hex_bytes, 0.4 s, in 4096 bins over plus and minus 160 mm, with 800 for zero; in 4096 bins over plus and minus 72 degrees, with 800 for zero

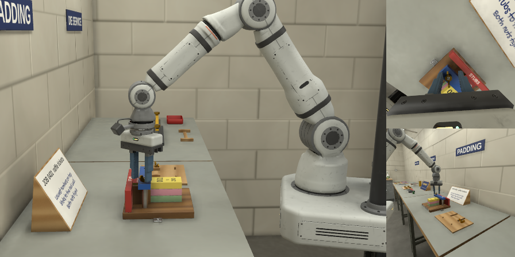R -136 388 1219, -1 100 0, -83 -1 56, 37. Base. Camera 502, 0 20 98, 100 -1 0

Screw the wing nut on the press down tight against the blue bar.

7CD7CD80E7FD8008CEFFF800800800
